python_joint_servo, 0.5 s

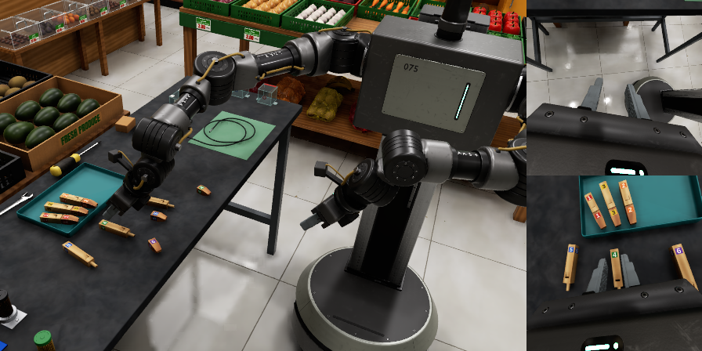R joints 88 42 -106 48 -77 -27 3, 615 -637 67, 7 -60 -80, -100 -10 -1, 25. L joints 88 -4 -85 71 -64 15 -120, 505 -163 149, -18 -54 -82, -95 31 0, 40. Torso joints 697. Camera 1297 1 843, -76 -28 -59, -39 92 7
right.servo_j([1.530, 0.727, -1.848, 0.837, -1.338, -0.466, 0.047])
right.gripper.move(0.025)
left.servo_j([1.540, -0.067, -1.488, 1.244, -1.123, 0.267, -2.091])
left.gripper.move(0.040)
torso.move(0.697)

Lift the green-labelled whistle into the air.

right.servo_j([1.561, 0.645, -1.917, 0.853, -1.419, -0.358, 0.223])
left.servo_j([1.544, -0.068, -1.486, 1.244, -1.125, 0.269, -2.089])
torso.move(0.695)
